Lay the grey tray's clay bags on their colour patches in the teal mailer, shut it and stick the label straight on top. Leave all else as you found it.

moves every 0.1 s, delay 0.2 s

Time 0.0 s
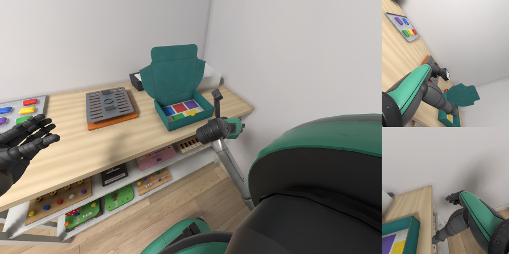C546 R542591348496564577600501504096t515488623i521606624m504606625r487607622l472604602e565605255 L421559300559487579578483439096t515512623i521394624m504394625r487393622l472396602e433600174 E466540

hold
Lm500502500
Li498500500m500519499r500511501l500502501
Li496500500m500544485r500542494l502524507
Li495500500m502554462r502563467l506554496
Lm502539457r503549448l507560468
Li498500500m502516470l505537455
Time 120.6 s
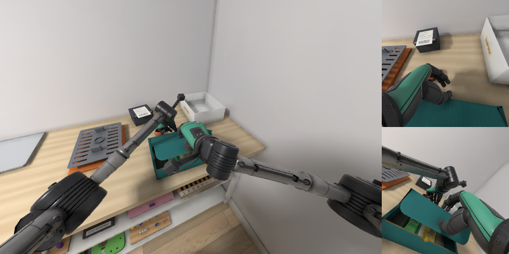C537 R495581335480584551469445578030t515525623i524570625m506570625r490541562l479540556e596575279 L477606382537590523576485437016t516468625i524437626m506438625r490460566l478461559e436576282 E494530

R501516498514500506500t500502500i500498500
R501516497510500504500t500501500i500499500m500499500l501500500 Lt499502500
R501515497507500503500r500500501 Lt498502500
R501515497505500502500t501500500r500500502l501499502 Lt498503500
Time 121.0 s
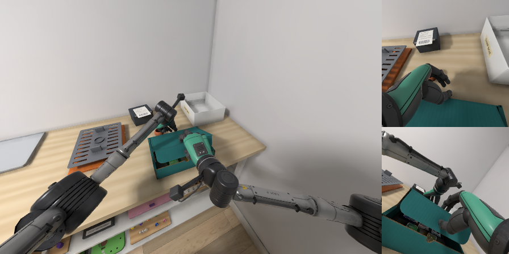C537 R495586335472568568475426563028t515526624i524568625m506569625r490541559l478541554e599580271 L477605382537590523576485437015t516467624i524437626m506438625r490460566l478461559e436576283 E494530

R501514497m500501500r500500503
R501513497i500501500l500500502
R500509498t500499500r500500502l500500502
Ri500498500 Lt497503501
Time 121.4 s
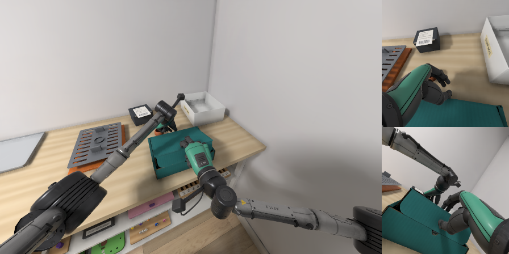C537 R496591333471562573477421557028t515526624i524569625m506569625r490541561l479540556e600582267 L477606382537590523576484437015t516467624i524437626m506438625r490460566l478461559e436576283 E494530

Rr500500502 Lt497504501
hold
Rl500500501
Lt497504500
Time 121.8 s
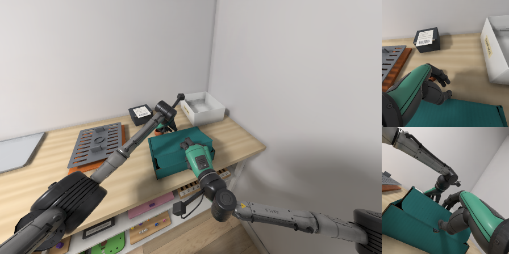C537 R496593332470561574478421556033t515525624i524573626m506573625r490541564l479540558e600583266 L477606382537590523576485437015t516468624i524437626m506438625r490460566l478461559e436576283 E494530

hold
R499504501
R499501503
R498497505
R497495506 Lt496505501
R497493507
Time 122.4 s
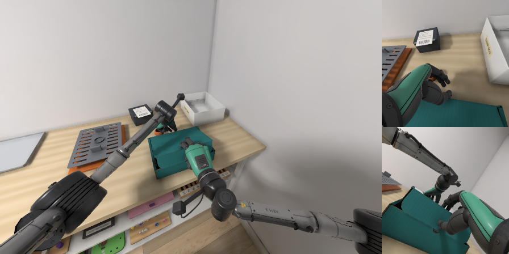C537 R496592333470561573477421557033t515523624i524572626m506572625r490541565l478540558e600583266 L477606383537590523576484437015t516468624i524437626m506438625r490460566l478461559e436576283 E494530

R497494508
R497497508
hold
R499500503
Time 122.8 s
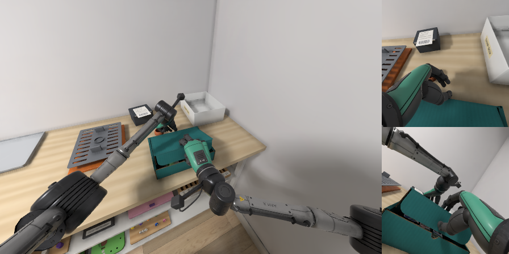C537 R495590335471562573477421558033t515522624i524569626m506570625r490541565l478540558e599583268 L477605382537590523576484437016t515469624i524437626m506438625r490460566l478461559e436576283 E494530

Rt501500500i500502500m500502501r500499501l501500501
hold
R500501501i500502500m500502500
R500505499
R500510497 Lt496505501
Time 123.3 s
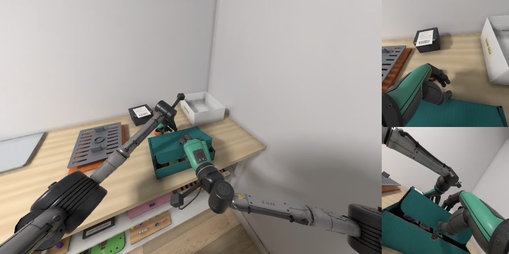C537 R495590336471562573477421558035t515521624i524571626m506571626r490540565l479540559e599583268 L477605383537590523576484437016t515468624i524437626m506438625r490460566l478461559e436576283 E494530

R501511495
R502510494
R501506496 Lt496504500
Rt500501500m500498500
